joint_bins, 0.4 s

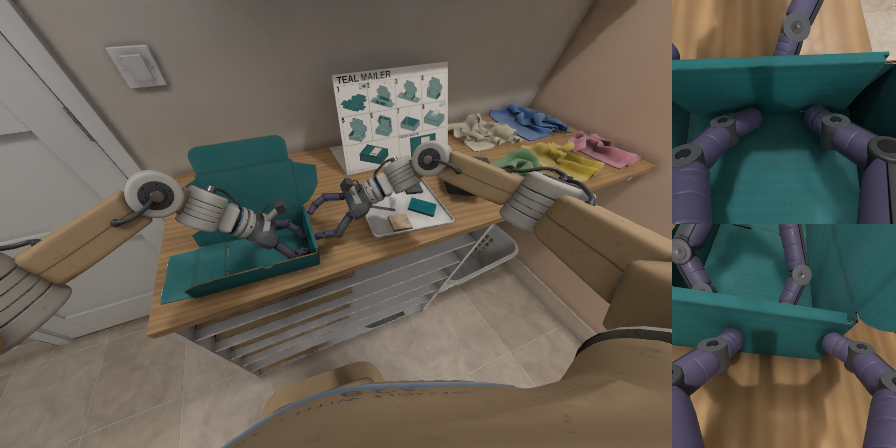R joints 64 35 -64 78 -53 21 122, 475 -80 53, 8 86 -50, 99 1 17, 58, tips 0 -38 146, 0 36 147. L joints 70 14 -69 76 -62 0 143, 439 -37 27, 1 -69 -72, -100 -2 0, 31, tips 0 23 146, 0 -24 147. Torso joints 465. Base. Camera 101 -23 481, 63 -18 -76, -28 -96 0

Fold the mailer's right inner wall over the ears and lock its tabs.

107 143 137 158 159 117 98 118 128 129 128 128 128 128 130 124 128 125 127 128 130 66 128 128 128 128 128 128 128 128 128 128
